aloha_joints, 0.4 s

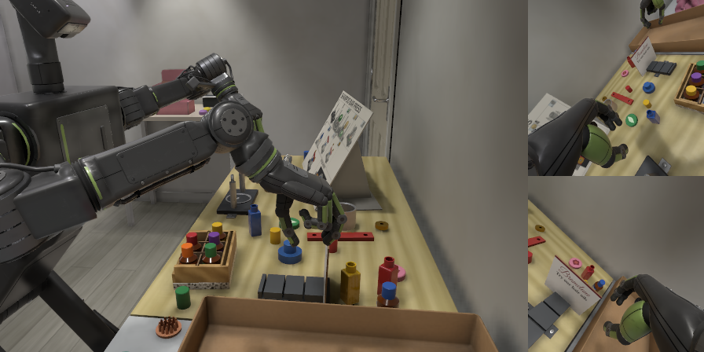R joints 88 39 -75 88 -116 67 -145, 618 -153 999, 10 3 -100, 95 28 10, 36, tips 15 21 124, 23 72 125, 7 72 126, -10 40 66, -21 39 60. L joints 113 78 -91 135 84 -75 44, 378 248 1030, 0 0 -100, -96 27 0, 32, tips 15 -23 125, 24 -70 126, 6 -70 125, -10 -41 66, -21 -39 60. Torso joints 366. Base. Camera 711 -730 1306, -26 91 -33, 96 27 -3
[1.981, 1.364, -1.582, 2.365, 1.465, -1.305, 0.772, 0.33, 0.015, -0.023, 0.125, 0.024, -0.070, 0.126, 0.006, -0.070, 0.125, -0.010, -0.041, 0.066, -0.021, -0.039, 0.060, 1.528, 0.682, -1.315, 1.542, -2.020, 1.168, -2.538, 0.37, 0.015, 0.021, 0.124, 0.023, 0.072, 0.125, 0.007, 0.072, 0.126, -0.010, 0.040, 0.066, -0.021, 0.039, 0.060, 0.366, 0.000, 0.000, 0.000]

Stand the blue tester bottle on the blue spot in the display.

[1.963, 1.429, -1.581, 2.346, 1.458, -1.307, 0.712, 0.33, 0.015, -0.023, 0.125, 0.024, -0.071, 0.126, 0.006, -0.070, 0.125, -0.010, -0.041, 0.066, -0.021, -0.039, 0.060, 1.522, 0.411, -1.329, 1.093, -2.032, 1.012, -2.706, 0.38, 0.015, 0.021, 0.125, 0.023, 0.072, 0.125, 0.007, 0.072, 0.126, -0.010, 0.040, 0.065, -0.021, 0.040, 0.059, 0.366, 0.000, 0.000, 0.000]
